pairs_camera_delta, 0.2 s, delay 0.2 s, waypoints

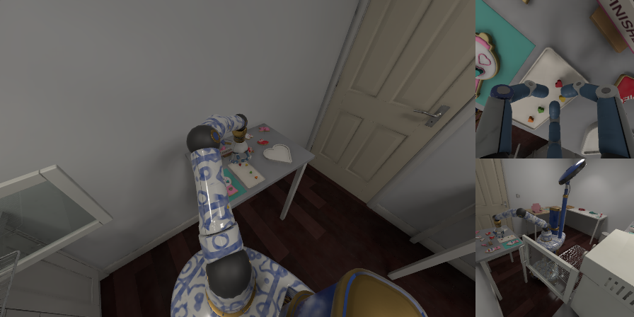R 9 15 919, 0 74 67, 70 -48 52, 22, tips 0 -19 133, 17 9 133, -16 9 133. Base. Head -58 43. Camera 678, 0 -74 -68

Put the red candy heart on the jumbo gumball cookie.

position x=+4 y=+3 z=+11 rotation rx=+0.4 ry=+1.3 rz=+1.2 grip=-1 thumb thumb_x=+0 thumb_y=+1 thumb_z=+0 index index_x=+0 index_y=+0 index_z=+0 middle middle_x=+0 middle_y=+0 middle_z=+0 | base forward=+0 left=+0 turn_left=-0.1
